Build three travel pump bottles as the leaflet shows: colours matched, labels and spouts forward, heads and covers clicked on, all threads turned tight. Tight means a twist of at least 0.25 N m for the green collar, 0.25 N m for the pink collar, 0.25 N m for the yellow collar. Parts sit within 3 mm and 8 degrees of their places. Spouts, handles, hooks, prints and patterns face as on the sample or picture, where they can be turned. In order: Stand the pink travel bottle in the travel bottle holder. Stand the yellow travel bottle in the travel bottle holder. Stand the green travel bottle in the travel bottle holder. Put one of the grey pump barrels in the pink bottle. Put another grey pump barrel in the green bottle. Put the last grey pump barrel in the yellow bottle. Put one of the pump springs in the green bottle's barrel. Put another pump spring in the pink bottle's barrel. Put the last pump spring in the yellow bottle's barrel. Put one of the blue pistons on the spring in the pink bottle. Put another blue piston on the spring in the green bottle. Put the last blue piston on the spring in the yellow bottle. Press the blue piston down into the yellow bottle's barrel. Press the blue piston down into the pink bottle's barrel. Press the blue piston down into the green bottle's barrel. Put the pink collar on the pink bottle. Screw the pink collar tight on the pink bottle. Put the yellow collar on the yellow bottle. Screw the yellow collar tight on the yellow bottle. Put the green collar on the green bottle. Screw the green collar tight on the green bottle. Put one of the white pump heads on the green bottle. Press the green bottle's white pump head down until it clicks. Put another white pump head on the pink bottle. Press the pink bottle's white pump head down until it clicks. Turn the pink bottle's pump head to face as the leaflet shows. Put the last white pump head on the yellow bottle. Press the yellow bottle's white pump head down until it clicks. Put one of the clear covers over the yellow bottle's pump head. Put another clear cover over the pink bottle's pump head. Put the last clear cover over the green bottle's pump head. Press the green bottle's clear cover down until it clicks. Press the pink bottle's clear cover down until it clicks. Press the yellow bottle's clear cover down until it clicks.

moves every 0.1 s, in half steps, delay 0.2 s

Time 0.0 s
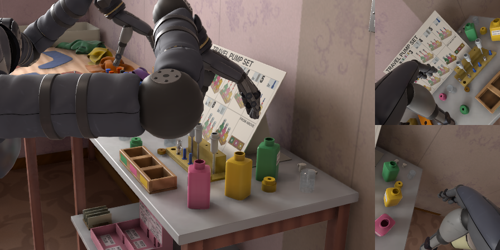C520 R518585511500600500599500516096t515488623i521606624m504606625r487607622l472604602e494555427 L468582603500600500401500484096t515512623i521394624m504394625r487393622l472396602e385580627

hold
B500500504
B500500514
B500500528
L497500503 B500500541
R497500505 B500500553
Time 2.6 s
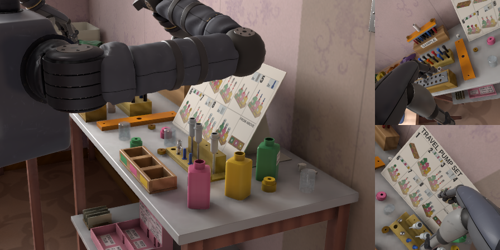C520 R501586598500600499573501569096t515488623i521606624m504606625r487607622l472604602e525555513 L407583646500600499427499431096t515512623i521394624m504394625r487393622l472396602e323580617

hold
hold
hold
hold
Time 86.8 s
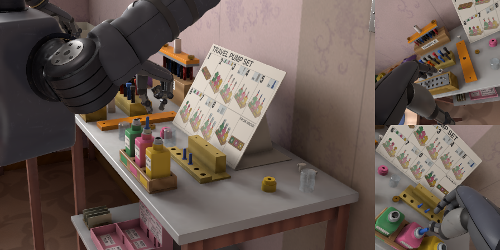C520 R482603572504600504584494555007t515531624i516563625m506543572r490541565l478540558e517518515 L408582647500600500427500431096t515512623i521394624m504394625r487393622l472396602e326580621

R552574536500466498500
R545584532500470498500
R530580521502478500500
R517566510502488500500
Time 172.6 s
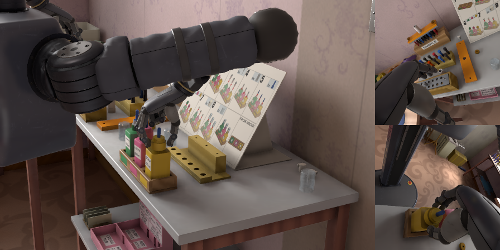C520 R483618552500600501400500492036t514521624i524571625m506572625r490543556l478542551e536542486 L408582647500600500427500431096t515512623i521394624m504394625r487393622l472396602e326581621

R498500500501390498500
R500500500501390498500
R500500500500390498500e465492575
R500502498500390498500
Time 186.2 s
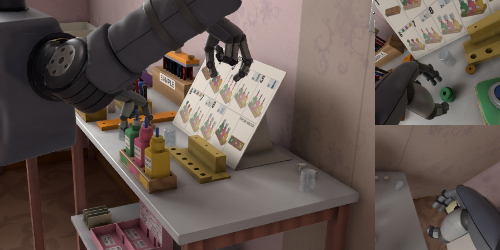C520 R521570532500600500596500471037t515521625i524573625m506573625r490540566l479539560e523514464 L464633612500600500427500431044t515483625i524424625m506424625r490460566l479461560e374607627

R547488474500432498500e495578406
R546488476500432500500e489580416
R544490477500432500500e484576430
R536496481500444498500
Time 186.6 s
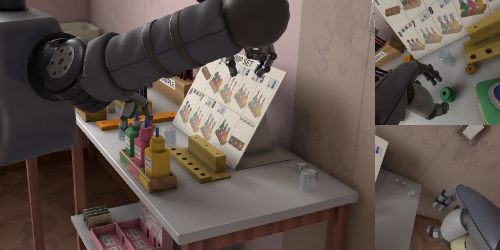C520 R532567527500600500598500522037t515521625i524573625m506573625r490540566l479539560e523529443 L464633612500600500427500431044t515483625i524424625m506424625r490460566l479461560e374607627

R527500485500458498500
R515500492500478498500
R503500497500492500500
hold
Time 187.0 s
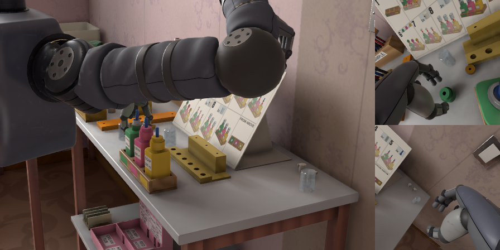C520 R540566523500600500580500560037t515521625i524573625m506573625r490540566l479539560e521542431 L464633612500600500427500431044t515483625i524424625m506424625r490460566l479461560e374607627

R500500500
L500502500
R500500500 L500510500
L500522500
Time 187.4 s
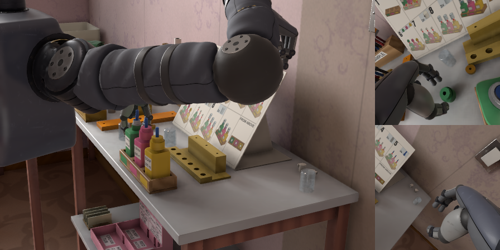C520 R540566523500600500578500562037t515521625i524573625m506573625r490540566l479539560e520543430 L464633612500600500427500431044t515483625i524424625m506424625r490460566l479461560e375607627

L500528500
L500528500
L500526500
L500524500
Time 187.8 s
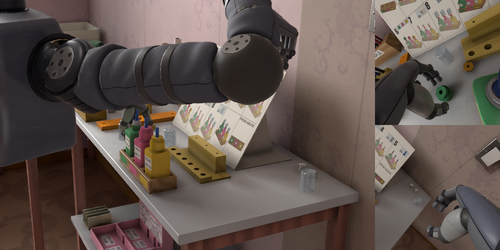C520 R540566523500600500578500562037t515521625i524573625m506573625r490540566l479539560e520543430 L464638612500600500427500431044t515483625i524424625m506424625r490460566l479461560e373608626

L500516500
hold
hold
hold
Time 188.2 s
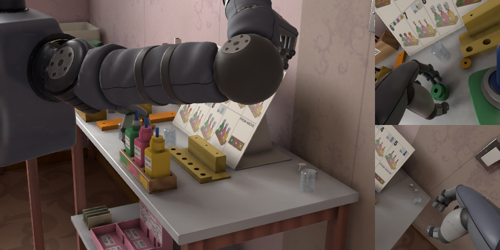C520 R540566523500600500578500562037t515521625i524573625m506573625r490540566l479539560e520543430 L464642612500600500427500431044t515483625i524424625m506424625r490460566l479461560e372610625

Lt500494500i500505500m500505500
hold
Lt500494500i500505500m500505500
Lt500495500i500504500m500505500
Lt500495500i500504500m500505500
Lt500501500i500505500m500500499
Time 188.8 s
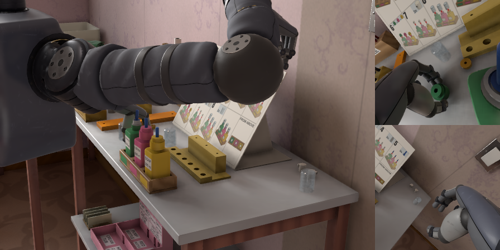C520 R540566523500600500578500562037t515521625i524573625m506573625r490540566l479539560e521543430 L464642612500600500427500431033t515477625i524429625m506429625r490460566l479461560e372610625

Lt500494499i500501500m500503499
Lt501485496i499504499m500506498r500500498l500500498
Lt502479494i499507498m500509497r500500497l501500497
Li499508498
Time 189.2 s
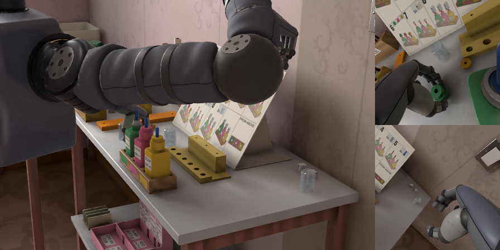C520 R540566523500600500578500562037t515521625i524573625m506573625r490540566l479539560e521543430 L464642612500600500427500431031t515477625i524432626m506430625r490460566l479461560e372610625

L500490500i499509498m499511497r500500497l501499497
L500474498500498500500t501485496i499508498m499510497r500500497
L500448494500494500500l500500498e523486511
L502420483500488500500m500509497r500500497l500500498e546484511
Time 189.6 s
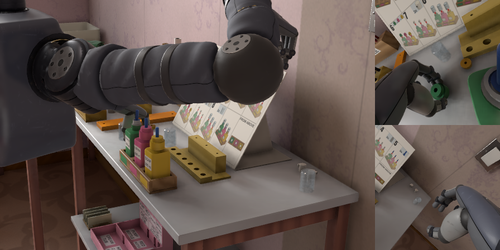C520 R540566523500600500578500562037t515521625i524573625m506573625r490540566l479539560e521543430 L464641612500600500427500431028t515474624i524431625m506431625r490460562l479460556e373609626

L504414476500484500500t501484496l500500498e564488507
L503430472500482500500r500499497l500499498
L503444472500480500500t501482495i499509498m500511496l500499498e566488502
L505446472500482500500t502479494i499510498m500512496r499499498e565440529
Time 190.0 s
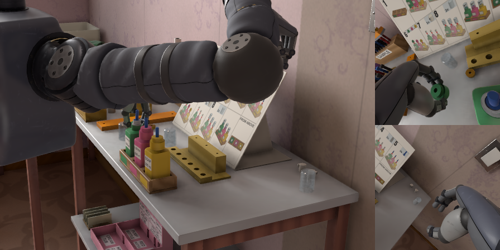C520 R540566523500600500578500562037t515521625i524573625m506573625r490540566l479539560e520543430 L464627609500600500433500426028t515474624i524431625m506431625r491460559l479460554e381607627

L507448469500482500500t501482496i499508498m500510497l500499499e565380554
L505452470500478500500t501483496r499499499l500499499e565348552
L503456470499476502500t502481495i498508498e564350531
L502454468499476502500t502478494i498509498m499512496r500498499e563362511
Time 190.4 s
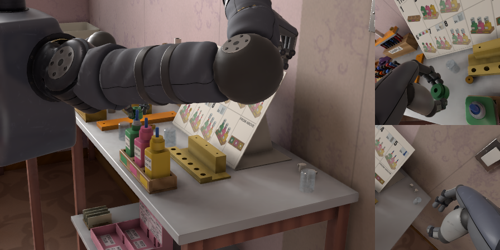C520 R540566523500600500578500562037t515521625i524573625m506573625r490540566l479539560e520543430 L465615602501600500444501417028t515475624i524432625m507431625r490459557l478459552e395594633

L504444458498470500500t502478493e572352492
L507434445498460500500i499510497e586338464
L508434440500456500500e580354449
L507446445500462500500e562392445
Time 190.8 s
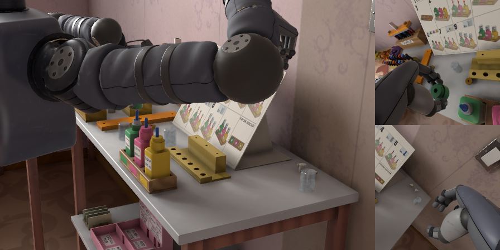C520 R540566523500600500578500562037t515521625i524573625m506573625r490540566l479539560e520543430 L466605595500600500461501408028t515474624i523432625m506431625r490457556l478458551e409563636

L503464462498474500500e537430458
L500484485
L500498498498498500500t502482495i499508498m500510496
Lt502485497i499506499m500509497
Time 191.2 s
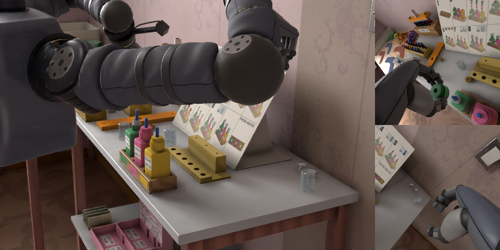C520 R541566522500600500578500562037t515521625i524573625m506573625r490540566l479539560e521543430 L467593584500600501487501401028t515474624i524432625m506431625r490457556l478458551e422538626

Lt502485496
L502508500500500502500e501496498
L502524500503500503500t501484496i499507498e508488490
L504540499503500505500e515484484
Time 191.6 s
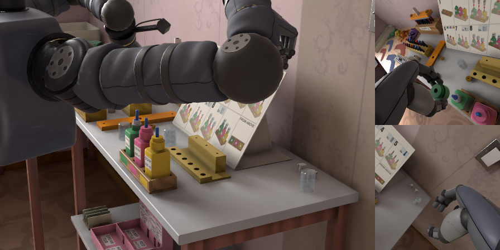C520 R540566523500600500578500562037t515521625i524573625m506573625r490540566l479539560e520543430 L467593584500600500488500401028t516475624i524432625m507431625r490457556l478458551e423537625

L506548499503500505500e518486481
L504544499503500503500e517484479
L500536500e512482483
L498530500500500502500t501482495i499508498e509488487
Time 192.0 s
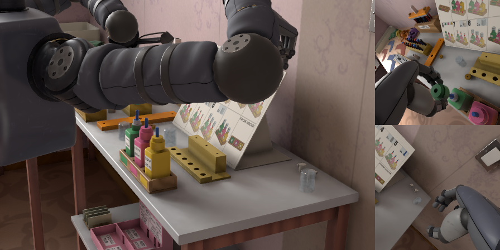C520 R540566523500600500578500562037t515521625i524573625m506573625r490540566l479539560e520543430 L468601584497600502489502401028t516475624i524432625m507431625r490457556l478458551e426535623

L498528500t500484496i499507498e509502494
L498528500
L498528500
L500520500i499506499
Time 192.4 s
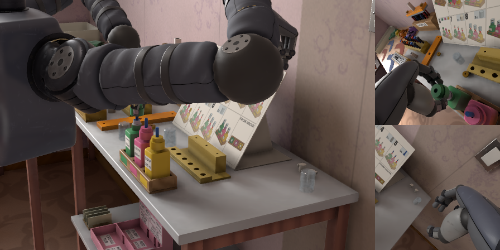C520 R540566522500600500578500562037t515521625i524573625m506573625r490540566l479539560e520543430 L468608584495600503489503401028t515475624i524432625m507431625r490457556l478458551e428533620

L498510500t502483496i499506499
Lt502481495i499507498m499510496
Lt502479494i499509498m499512496
Lt502478494
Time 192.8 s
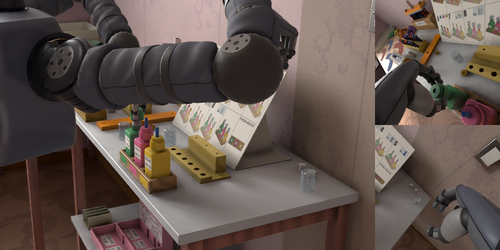C520 R540566522500600500578500562037t515521625i524573625m506573625r490540566l479539560e520543430 L468611584496600504489503401028t515475624i524432625m507431625r490457556l478458551e429535620

L498504500i499509498
L498496500
L500492500
Lt502482495i499508498m500510496
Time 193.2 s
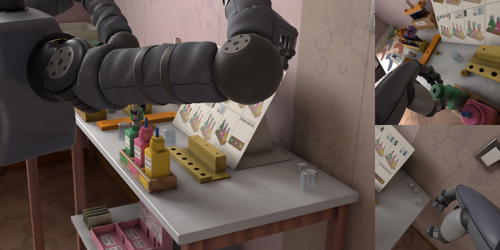C520 R540566522500600500578500562037t515521625i524573625m506573625r490540566l479539560e520543430 L468611584496600503489503401028t515474624i524432625m506431625r490457556l478458551e429534620

Lt502485496i499506499m500509497
L500502498
L500506500
L500512500
